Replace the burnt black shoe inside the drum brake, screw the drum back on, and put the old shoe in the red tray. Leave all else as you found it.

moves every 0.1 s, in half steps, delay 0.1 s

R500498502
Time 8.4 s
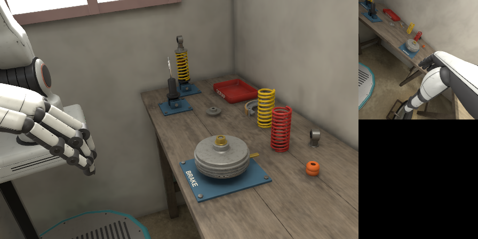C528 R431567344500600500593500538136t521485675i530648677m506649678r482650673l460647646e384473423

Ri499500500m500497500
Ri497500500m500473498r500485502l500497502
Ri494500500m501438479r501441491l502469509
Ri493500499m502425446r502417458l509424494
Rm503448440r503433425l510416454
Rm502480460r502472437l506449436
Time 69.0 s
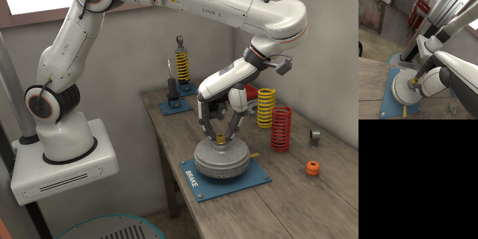C528 R515594404497600501400496505005t521547676i522585678m509562597r486557586l470557577e454504426

R498496502498392500500
R498498502498392500500m500500496r499501496l500501497
R500498502498392500500
R500498502498392500500m500501497r500502498
R498498502500392500500
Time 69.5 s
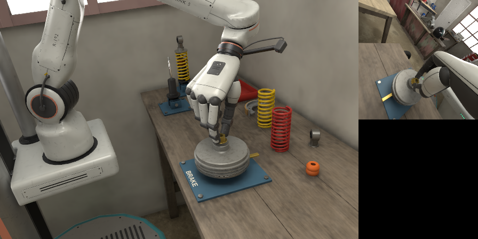C528 R515594404497600497442496419005t521547676i523584678m510562591r486558581l469559573e439493438

R498498502500392498500t502515496m500502498r500502499l500501499
R498498502500398498500
R498498502500402498500
R498498502500408498500
R496498504502414496500
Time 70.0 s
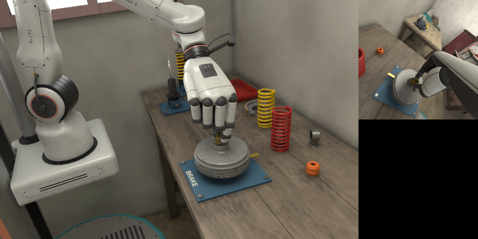C528 R515594404500600496534496406006t521547676i523584678m510565589r486561580l469560572e410484439

R496500504502424496500
R496500502500446498500
R498500502500462498500
R498500504502470498500
R496500504502472498500
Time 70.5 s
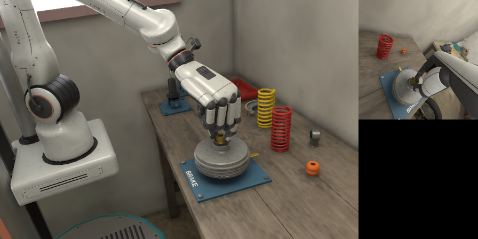C528 R515594404503600497579496438006t521547676i522585679m510565589r486561580l469560572e395483441

R498500502502474500500
R498500502502472500500
R498500504502472500500
R496500504502474500500
R496500502502474500500
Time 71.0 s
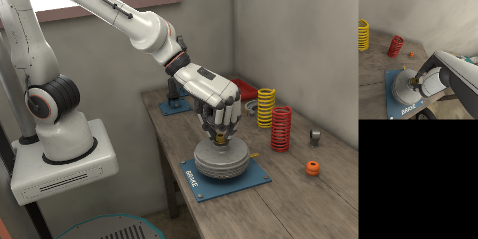C528 R515594404503600498592496460006t520548676i522585679m510565589r486561580l469560572e393483442

R496500502502474500500
R498500502502476500500
R498500502502474500500t503514496r499501499
R496500504502474500500
R498500504502474500500
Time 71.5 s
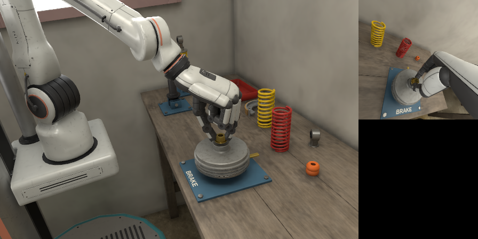C528 R515594404504600499599496484006t521547676i522585679m510565589r486561579l469560572e395483441

R498500504502474500500
R496500504502470500500
R496500502502460500500
R498500502502452500500
R498500502502448500500
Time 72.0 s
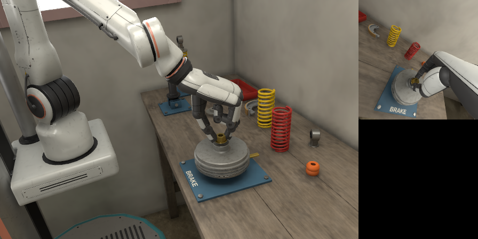C528 R515594404504600500599496515006t521547676i522585679m510565589r485561579l469560572e400483439

R498500502502442502500
R498500502502428502500
R498498502502414502500
R498498502502404502500
R498496502502400502500
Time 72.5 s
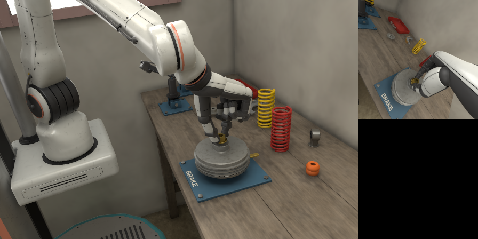C528 R515594404504600501567496574006t521547676i522585679m510565589r485561579l469560572e415485429

R500496500502394504500
R500494500502398504500
R500496500502436504500
R500498502502478504500
hold
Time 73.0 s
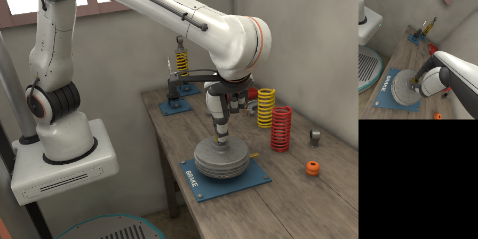C528 R515593404501600504495496600006t522547676i523585679m510565589r485561579l469560572e437495418

hold
R498498502500500502500
hold
R498492500
R498478500
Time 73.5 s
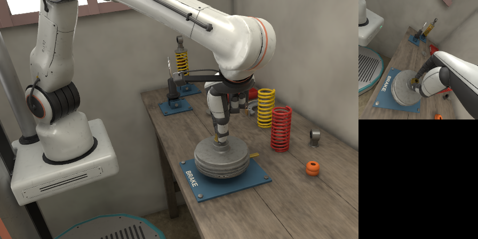C528 R515593404500600504495496600006t522547676i523584679m510565589r485561579l469560572e438495417

R496466504
R492458512500504500500
R482466528500510500500
R468490548500516500500
R458518566500522500500
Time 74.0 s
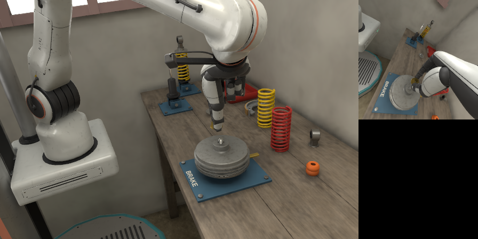C528 R513585408500600504500496600006t522547676i523584679m510565589r485561579l469560572e433492420

R454542574500526500500
R454558576500526500500
R456568572500526498500
R460572568502526498500
R462576564502524498500
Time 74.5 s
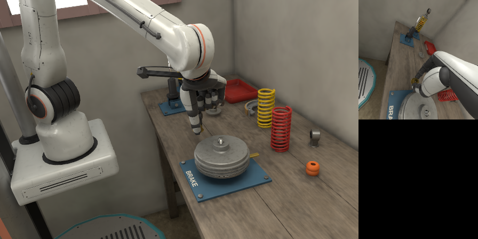C528 R501599427501600503524497597006t522547676i523584679m510565589r485561579l469560572e419486430

R470574552500520498500
R480568534500512498500
R488556516502506498500
R494540506
R498524500
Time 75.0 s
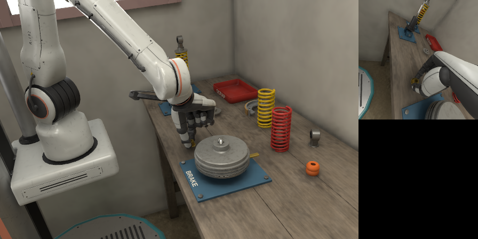C528 R495618438501600504537496593006t522547676i523584679m510565589r485561579l469560572e417485432

hold
hold
hold
R500500500t501508498i501491497
Rt500501500i500499500
Rt500499500i500501500
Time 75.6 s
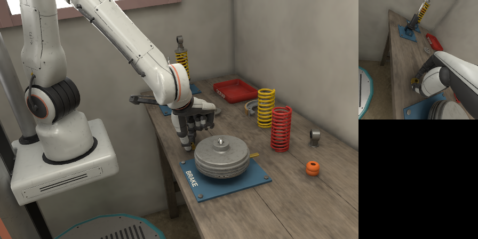C528 R496619437501600504537496593007t522547676i523585679m510565589r485561579l469560572e419486431

Rt500498500i500501500
Rt500497500i500501500
Rt500497500i500502499
Rt499490500i499509499m500500503r500499502l500499502
Rt499488500m499498509r500497509l501496505
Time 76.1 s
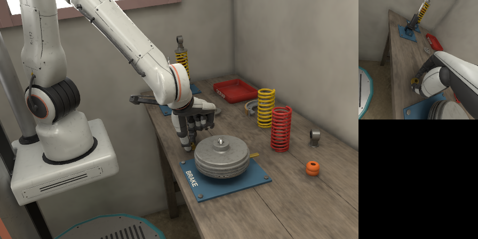C528 R496619437501600504536496593010t522545676i522588679m510565589r485561579l469560572e419486431

R500494500t499491501i499503500m499499507l500498504
R500480500t500489501i500504500m500497507r500499504l501498506
R500462498500502500500t500490500i500508500m500498506r500500503l501500505
R502442492500508500500t500496500m500498506r500500503
R506434480500518500500m500500503l501500502
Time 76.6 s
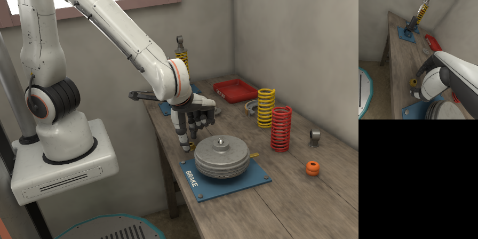C528 R496615437502600504537496593030t521529677i522599678m509561600r486558588l469556580e416485433

R514436462498536500500t500502500m500501503r500500503l500500502
R522442446498546502500r500500503l500500502
R532450438498546502500m500501502
R542458428498542502500r500499502l501499501
R548466422496536502500l501499501
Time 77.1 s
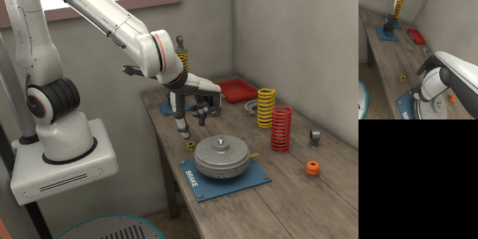C528 R501599426502600503565497576033t521529677i522604678m509561605r486558593l469556583e404483437

R550470424496528502500
R548476432496522502500
R540480444496518500500
R526488462498512500500
R514492478498506500500
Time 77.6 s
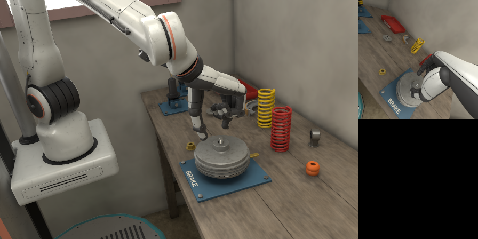C528 R513591407500600501582500557033t521529677i522604678m509562605r486557594l470555584e410484433

hold
R502500500
R500500502498500498500
hold
hold
